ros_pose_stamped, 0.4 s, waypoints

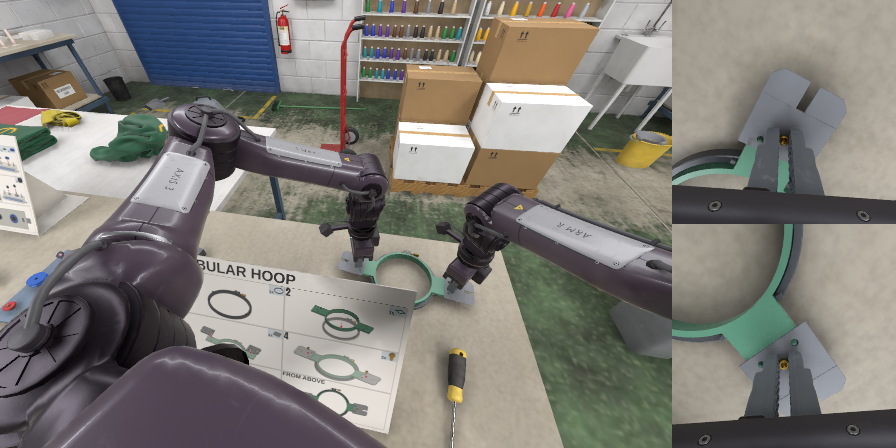R 578 -6 36, 0 0 -100, 97 -26 0, 8. L 508 237 36, 0 0 -100, 78 63 0, 8. Base. Head 34 46. Camera 124 48 624, 57 39 -72, 56 -83 0
right_pose: {position: {x: 0.5782, y: -0.0056, z: 0.0358}, orientation: {x: 0.793, y: 0.609, z: 0.000, w: 0.001}}
right_gripper: {position: 0.0077}
left_pose: {position: {x: 0.5080, y: 0.2367, z: 0.0360}, orientation: {x: -0.431, y: -0.902, z: 0.001, w: 0.000}}
left_gripper: {position: 0.0077}
base: {forward: 0.0000, left: 0.0000, turn_left: 0.000}
head: {pan: 0.599, tilt: 0.800}

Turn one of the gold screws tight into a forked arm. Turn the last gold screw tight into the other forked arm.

right_pose: {position: {x: 0.5778, y: -0.0043, z: 0.0359}, orientation: {x: 0.976, y: 0.216, z: -0.001, w: 0.000}}
right_gripper: {position: 0.0000}
left_pose: {position: {x: 0.5084, y: 0.2364, z: 0.0360}, orientation: {x: -0.775, y: -0.632, z: -0.001, w: -0.001}}
left_gripper: {position: 0.0000}
base: {forward: -0.0001, left: 0.0002, turn_left: 0.000}
